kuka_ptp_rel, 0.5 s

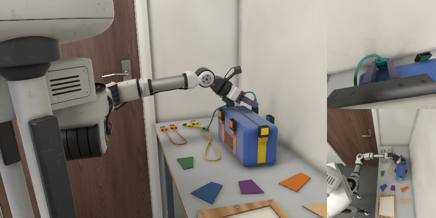R joints -57 90 85 93 93 37 -3, 934 -8 165, 70 -47 -53, -56 -83 -1, 29. Torso joints 518. Base. Camera 1 -567 467, 62 73 -28, 75 -66 -6

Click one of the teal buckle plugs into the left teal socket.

PTP_REL {A1 -0.56, A2 0.38, A3 -0.79, A4 0.56, A5 -0.53, A6 0.17, A7 0.03}
GRIP(0.0)
